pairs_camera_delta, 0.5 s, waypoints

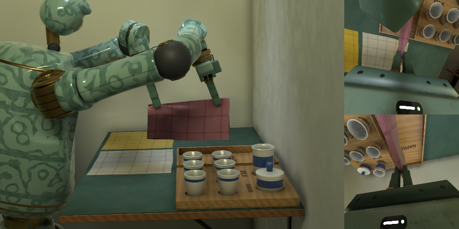R 132 -41 1446, 37 92 15, 3 -17 99, 9. L -46 -34 1448, 30 94 16, -3 18 -98, 7. Base. Camera 467, -4 -98 -21

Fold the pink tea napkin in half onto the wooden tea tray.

R: position x=+55 y=+11 z=-12 rotation rx=-9.0 ry=-0.1 rz=-0.1 grip=-1 | L: position x=+56 y=+11 z=-13 rotation rx=-8.9 ry=+0.2 rz=+0.1 | base forward=+0 left=+0 turn_left=+0.0
